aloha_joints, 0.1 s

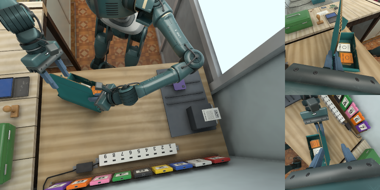R joints 119 11 -99 76 -67 64 -34, 532 74 301, 29 40 -87, 94 7 35, 55. L joints 81 59 -82 97 -58 51 -69, 518 160 156, 22 -76 -61, -96 -6 -27, 5. Torso joints 393. Base. Camera 634 396 836, -32 -6 -95, -42 90 9
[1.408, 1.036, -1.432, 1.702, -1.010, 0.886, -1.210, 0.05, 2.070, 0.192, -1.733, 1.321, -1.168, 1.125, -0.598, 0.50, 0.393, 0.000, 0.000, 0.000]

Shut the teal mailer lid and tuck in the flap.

[1.407, 1.036, -1.432, 1.702, -1.012, 0.884, -1.210, 0.00, 1.981, 0.115, -1.715, 1.169, -1.167, 1.083, -0.697, 0.50, 0.393, 0.000, 0.000, 0.000]
